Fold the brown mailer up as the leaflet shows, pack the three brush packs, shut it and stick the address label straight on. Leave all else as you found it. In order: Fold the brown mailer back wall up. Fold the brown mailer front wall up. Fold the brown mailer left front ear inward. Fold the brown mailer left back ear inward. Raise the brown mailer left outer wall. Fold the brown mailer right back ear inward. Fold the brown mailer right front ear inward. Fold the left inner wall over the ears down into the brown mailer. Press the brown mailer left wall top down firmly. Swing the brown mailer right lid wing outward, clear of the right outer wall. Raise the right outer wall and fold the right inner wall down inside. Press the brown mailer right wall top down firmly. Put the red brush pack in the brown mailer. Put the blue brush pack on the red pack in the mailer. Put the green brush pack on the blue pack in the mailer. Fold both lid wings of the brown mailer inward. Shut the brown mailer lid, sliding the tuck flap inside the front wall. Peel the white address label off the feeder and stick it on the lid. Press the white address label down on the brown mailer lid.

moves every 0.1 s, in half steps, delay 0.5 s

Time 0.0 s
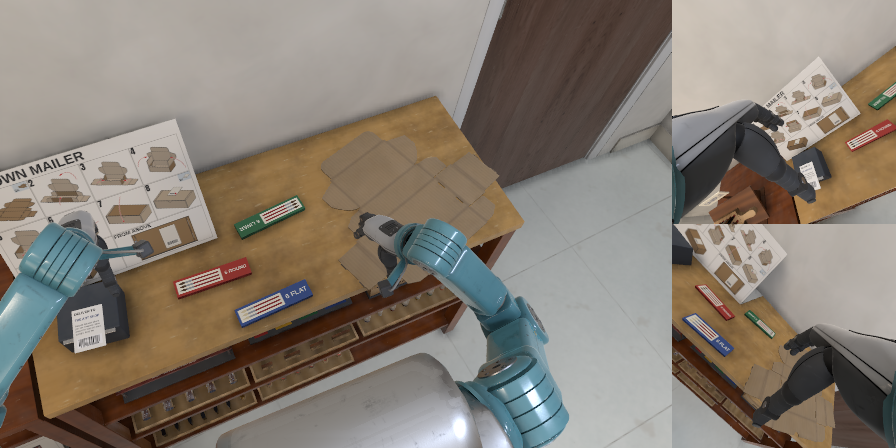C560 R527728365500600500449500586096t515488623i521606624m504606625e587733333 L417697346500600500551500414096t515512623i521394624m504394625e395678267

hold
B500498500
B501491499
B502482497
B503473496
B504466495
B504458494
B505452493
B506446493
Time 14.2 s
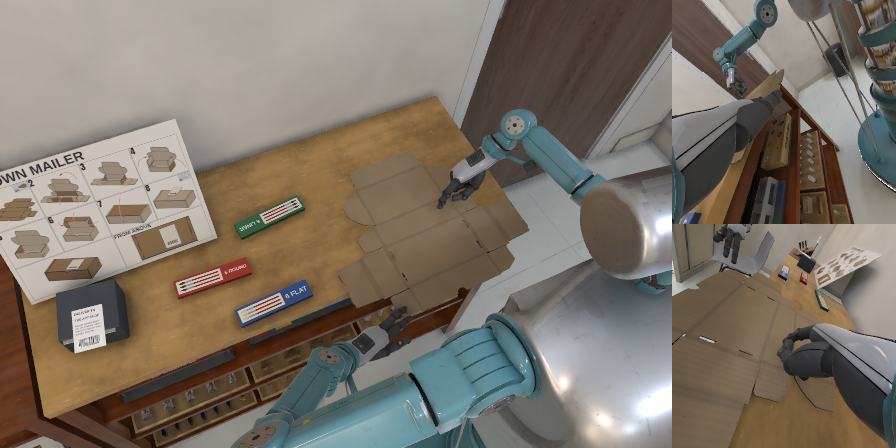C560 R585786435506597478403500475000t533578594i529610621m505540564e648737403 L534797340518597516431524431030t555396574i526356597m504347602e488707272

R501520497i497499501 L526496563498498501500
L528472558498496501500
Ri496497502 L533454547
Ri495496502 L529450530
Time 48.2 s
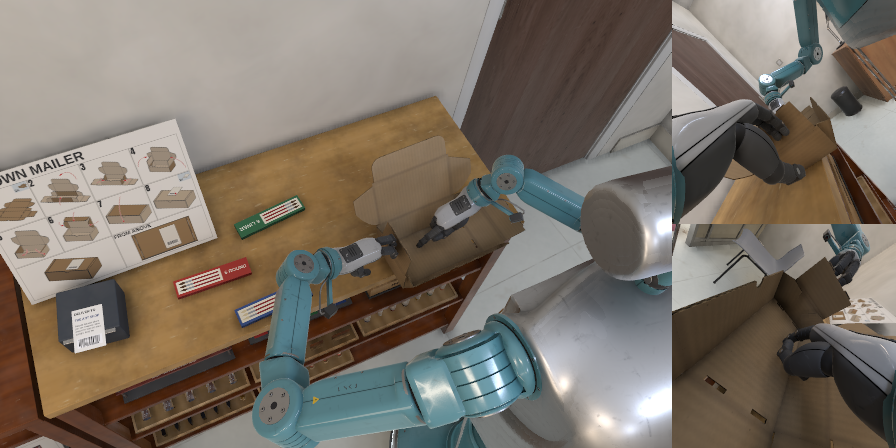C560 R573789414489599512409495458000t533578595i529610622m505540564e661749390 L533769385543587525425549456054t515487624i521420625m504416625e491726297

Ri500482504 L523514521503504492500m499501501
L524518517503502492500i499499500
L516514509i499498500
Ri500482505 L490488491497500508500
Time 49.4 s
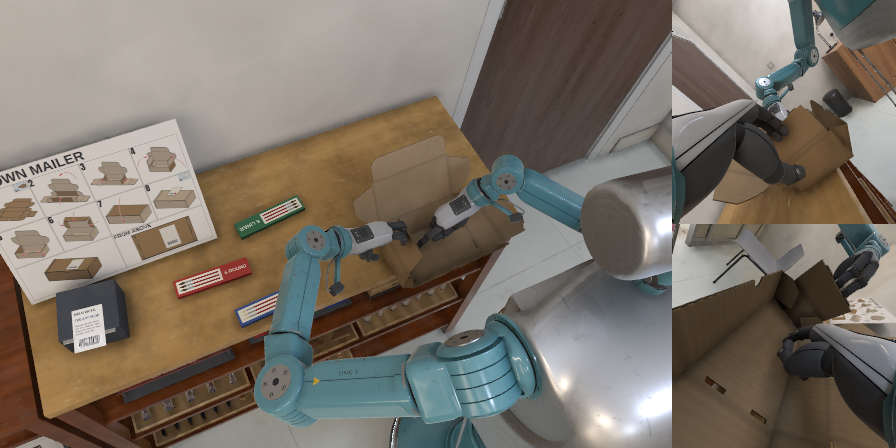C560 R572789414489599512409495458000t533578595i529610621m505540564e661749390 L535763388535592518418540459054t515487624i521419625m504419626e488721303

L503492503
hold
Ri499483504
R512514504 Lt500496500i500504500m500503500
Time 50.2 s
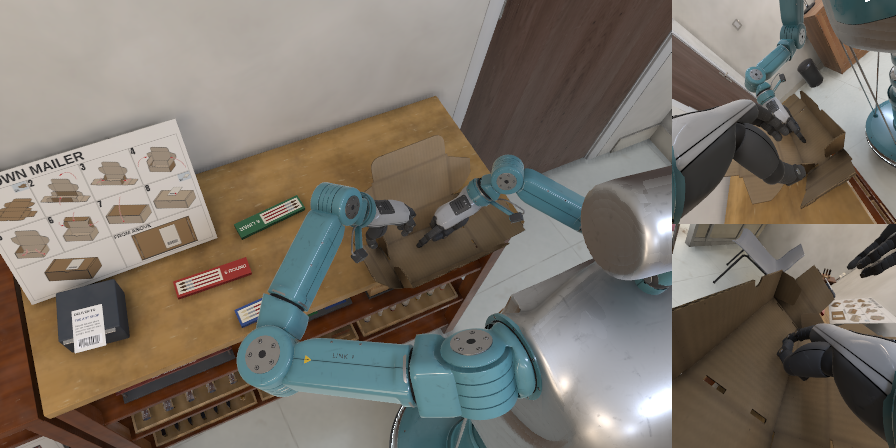C560 R573789414489599512409495458000t533578595i529610622m505540564e661749390 L536749387507600503412508454054t515487624i521419625m505419625e485713312

R596494538486500503500i501514497 L587522544502500512500e534520577
R596496538486500503500i500512497 L577534539502500510500t500494500i500504500
R593496537486500503500i500508498 L558552529503500507500t500501500i501500500m499500500
R590500540486498503500 L543570522502498506500t500497500i500503500m500501500
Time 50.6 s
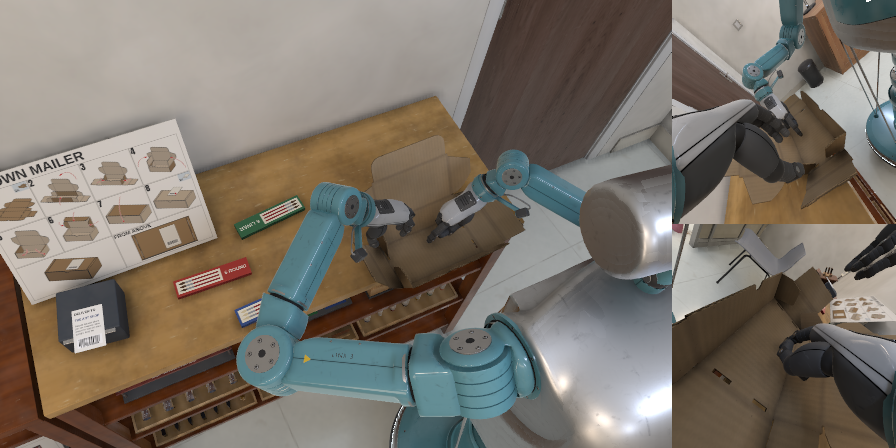C560 R577785416492599512409498459000t533578595i528595625m505540564e664748392 L537749388507600503412508454045t515483624i521423625m505423625e485713313

R576502554488500507500i500502499 L527586513503498503500t500501500i500499500
R558504568490500508500 L515596507i500499500
R533510580492500507500 L508596505504500500500
R504516584494500507500 L506588504
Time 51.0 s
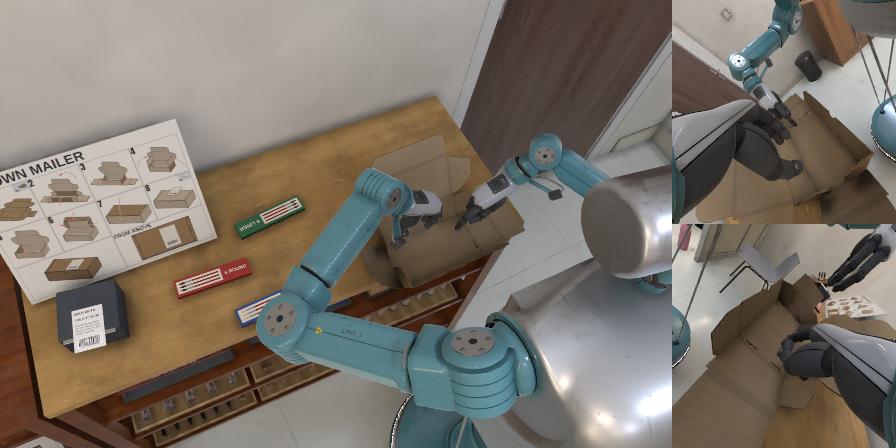C560 R598782424489599502409491459000t533578595i529607622m505540564e682744394 L555755397499600504411500454035t515478624i521429625m505427625e494720330

R471520582498500505500 L505572502503500501500
R448524560 L503556501
R442532509502496499500 L500540500
R454534468501494497500 L499528498
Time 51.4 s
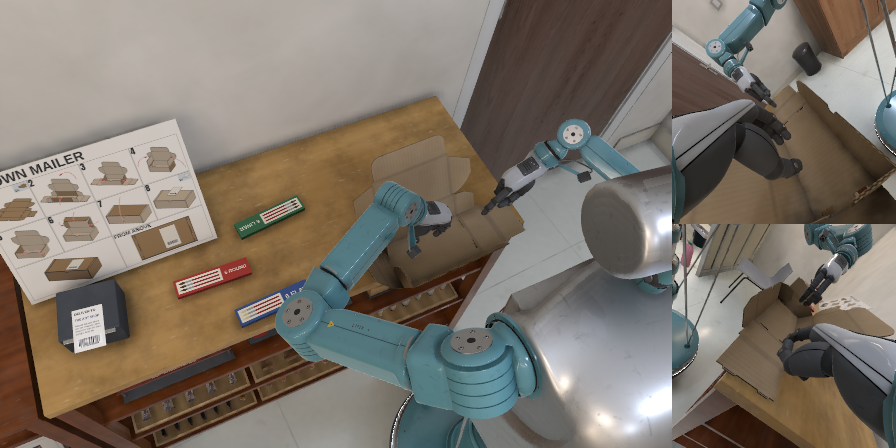C560 R613783436484598493410483460000t533578595i529610621m505540564e683740398 L560774400496600505412499453036t515478624i521428625m505428625e500728330

R482518453 L497530497499500503500
R507498450502500499500 Li500497501
R515488445502508499500i501500500 Lt500498500i500498501
R507486440500514500500 Lt500493499i500501500m500501500
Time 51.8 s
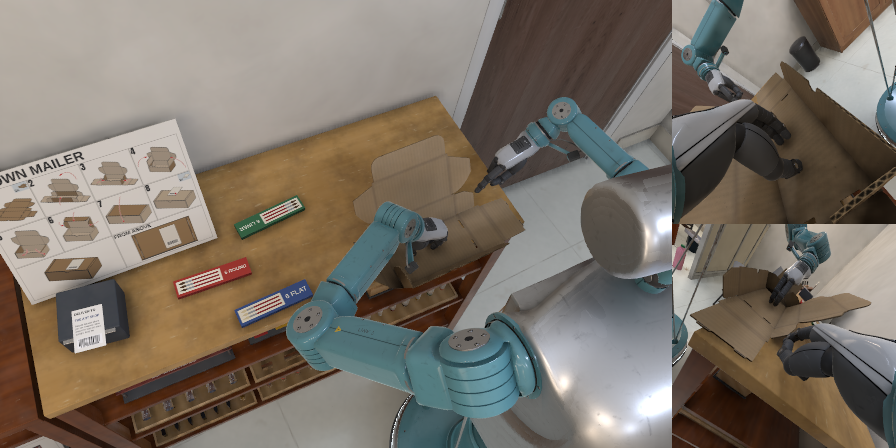C560 R606787450480598491411478460000t533578595i529610621m505540564e667735407 L561787401497600507411500453036t515479624i521430625m505428625e503732329

R491488437498520501500 Lt501489499i500504500m500503500
R473492442498524501500 Lt501487498i500505499m500503499
R456496457498522501500i502502500
R443504475499520503500 Lt501489499i500503500
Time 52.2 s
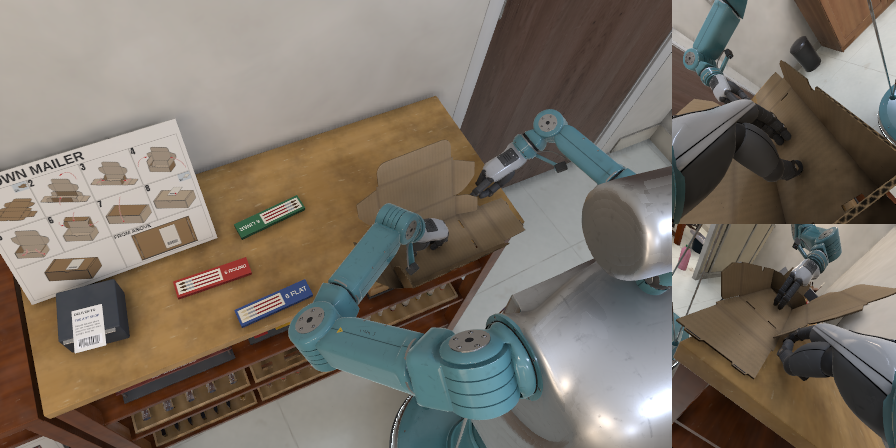C560 R604789440482598492411480459000t533578595i528610621m505540564e675741399 L562787401496600508411500453036t515481624i521431624m505428625e503733329

R443514496501520502500i501503499 Lt501492499i500502500
R453518507500516500500i500501499 Lt501493500i500501501m500499501
R475512507500510500500i499501499 Lt501495500i500500501
R500502504500502500500i499502499 Lt500496500m500498501
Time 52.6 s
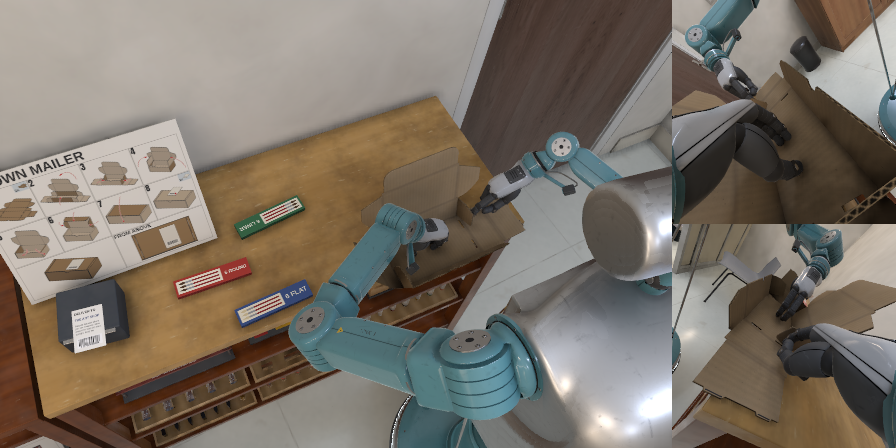C560 R601787427481598495406480473000t533578595i528608622m505540564e682747389 L562787401496600508412500453034t515480624i521431624m505430624e503733329

R530488499500490500500 Lt500497500i500499501
R552480502500482500500i499501500 Li500498501
R561484515500482500500i499500500 Lt500498500
R562490528500482500500i500499500
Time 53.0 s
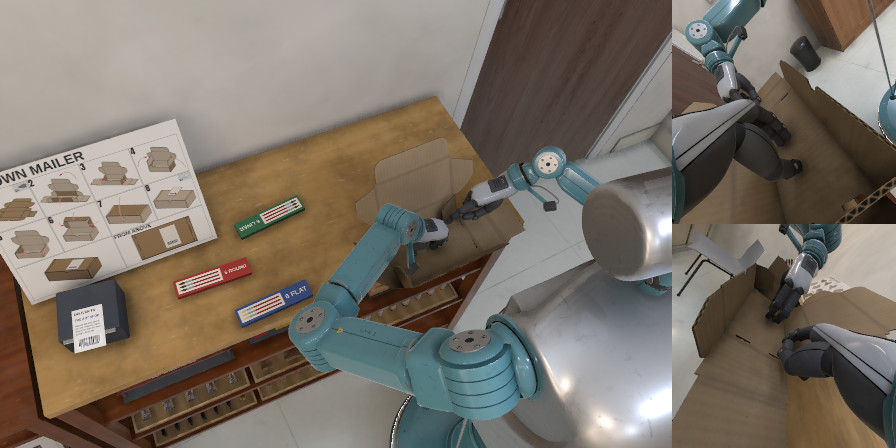C560 R591789426480598497403479485000t533578595i530610621m505540564e676750387 L562787401496600508412500453033t515479624i521431624m505430624e503733329

R566494528497476499500i500498500
R570498516497474499500 Lt500498500m500499500
R576498492500482500500 Li500497501
R579500466500490500500
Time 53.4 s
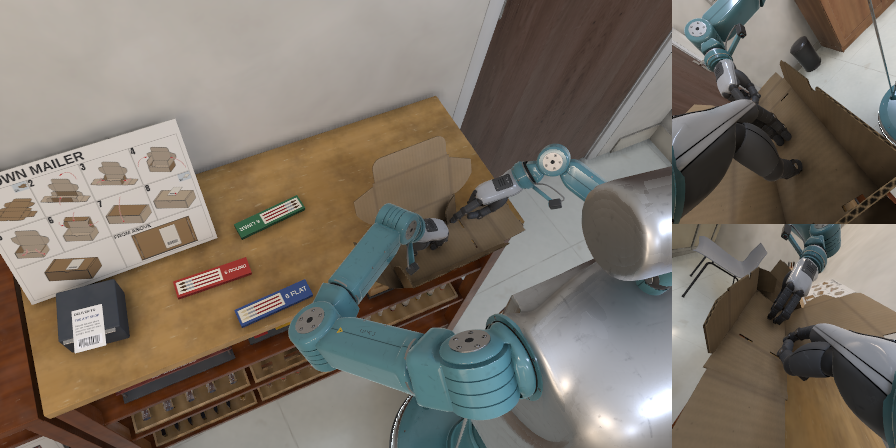C560 R598786426480598496405479478000t533578595i529612621m505540564e683747389 L562787401496600508412500453034t515479624i521431625m505429625e503733329

R573502444 Lt500499500
R555506430e566498443
R522514423
R488522430497498499500 Lt500498500
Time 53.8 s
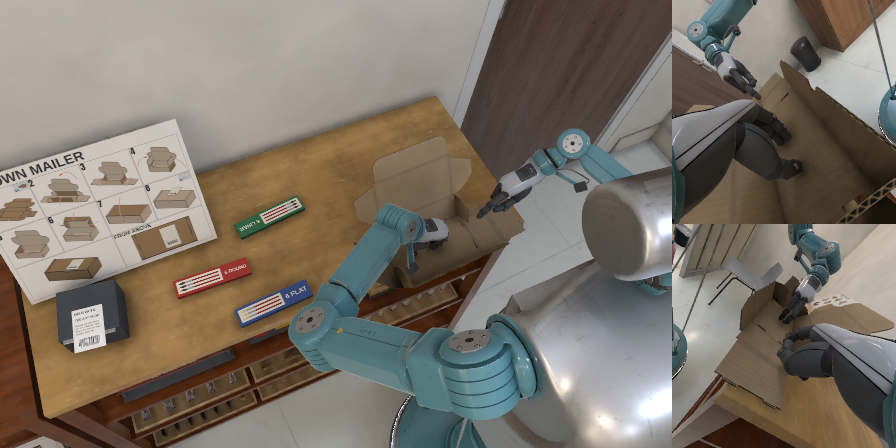C560 R613785429480598492410479463000t533578595i529610621m505540564e690743391 L562787401496600508412500453034t515479624i521431625m505429625e503733329

R459528460499494498500 Lt501497500i500498501
R447526497500494500500
R456508530498496501500
R467492547i500499501
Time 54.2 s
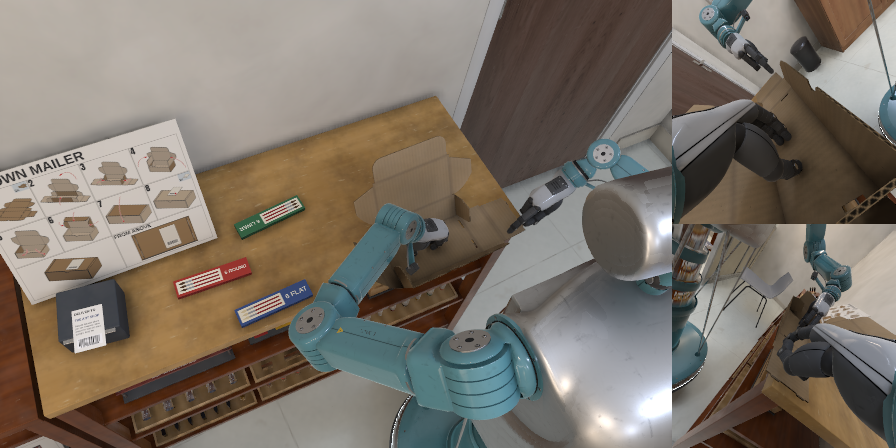C560 R626785418481598492411479460000t533578595i529610621m505540564e702742383 L562787401496600508411500453035t515479624i521432625m505428625e503733329

R462488547500496500500
R450488538500496500500
R441490520500496500500i499501500
R439494502
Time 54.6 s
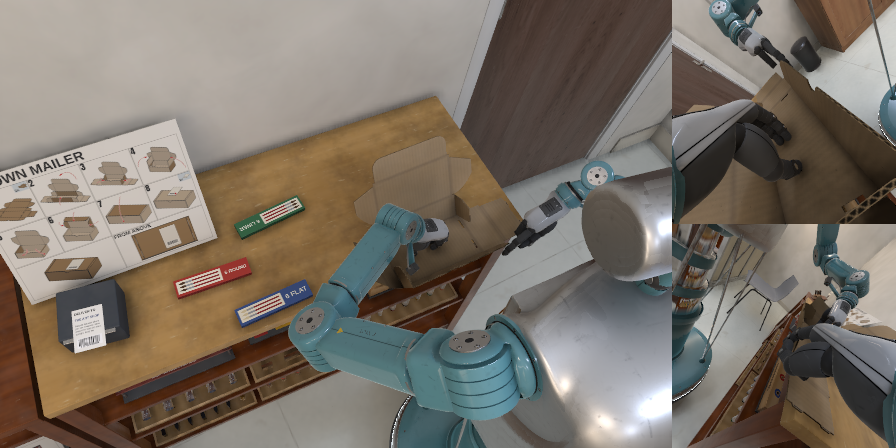C560 R619790410481598491412479457000t533578595i529610621m505540564e698746381 L562787401496600508411500453035t515479624i521431625m505428625e503733329

R445502478i498503499
R455506461500500500500i499503499
R472512455
R487514460i500503499
